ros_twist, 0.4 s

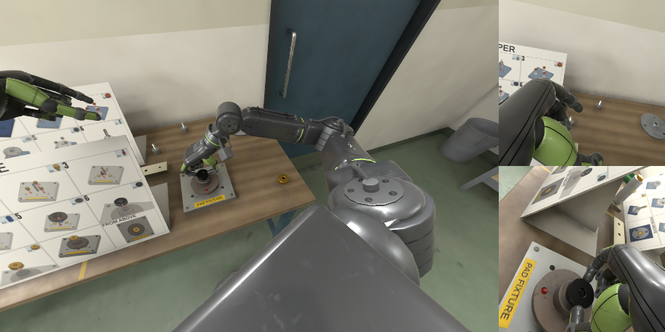R 431 -131 976, -2 3 -100, 49 87 1, 20, tips 17 22 107, 17 70 108, 7 44 64, -10 42 57, -22 41 52. L 523 15 1236, 0 -73 -69, -100 -1 0, 40, tips 15 -9 124, 15 -85 125, 6 -43 74, -10 -40 66, -22 -39 59. Base. Head -39 51. Camera 83 -48 1421, 49 -40 -78, -63 -78 0

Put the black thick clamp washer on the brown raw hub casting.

right_twist: {linear: {x: 0.000, y: 0.002, z: -0.025}, angular: {x: 0.00, y: 0.00, z: 0.00}}
right_gripper: {position: 0.005}
right_thumb: {thumb_x: 0.000, thumb_y: 0.000, thumb_z: 0.000}
right_index: {index_x: 0.000, index_y: 0.000, index_z: 0.000}
right_middle: {middle_x: 0.000, middle_y: 0.000, middle_z: 0.000}
right_ring: {ring_x: 0.000, ring_y: 0.000, ring_z: 0.000}
right_little: {little_x: 0.000, little_y: 0.000, little_z: 0.000}
left_twist: {linear: {x: 0.000, y: 0.000, z: 0.000}, angular: {x: 0.00, y: 0.00, z: 0.00}}
left_gripper: {position: 0.040}
left_thumb: {thumb_x: 0.000, thumb_y: 0.000, thumb_z: 0.000}
left_index: {index_x: 0.000, index_y: 0.000, index_z: 0.000}
left_middle: {middle_x: 0.000, middle_y: 0.000, middle_z: 0.000}
left_ring: {ring_x: 0.000, ring_y: 0.000, ring_z: 0.000}
left_little: {little_x: 0.000, little_y: 0.000, little_z: 0.000}
cmd_vel: {linear: {x: 0.000, y: 0.000}, angular: {z: 0.000}}
head: {pan: 0.00, tilt: 0.00}
